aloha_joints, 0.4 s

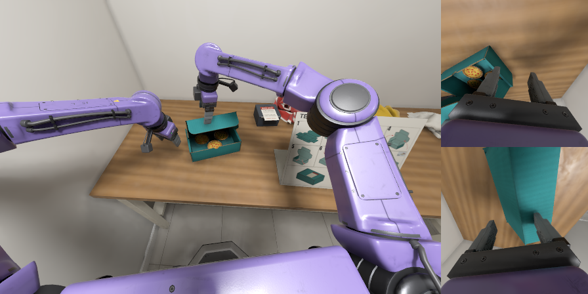R joints 115 9 71 62 -35 -92 -23, 609 0 209, 16 14 -98, -97 -16 -18, 79. L joints 132 36 50 108 -57 -70 52, 537 149 144, 31 -3 -95, 45 88 12, 60. Torso joints 713. Base. Camera 125 -8 583, 62 -7 -78, -11 -99 0
[2.301, 0.637, 0.873, 1.878, -0.995, -1.224, 0.908, 0.64, 2.008, 0.162, 1.239, 1.090, -0.617, -1.609, -0.405, 0.85, 0.713, 0.000, 0.000, 0.000]

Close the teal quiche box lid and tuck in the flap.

[2.041, 0.591, 1.051, 1.544, -0.708, -1.431, 0.173, 0.88, 2.007, 0.162, 1.238, 1.092, -0.620, -1.605, -0.404, 0.85, 0.713, 0.000, 0.000, 0.000]
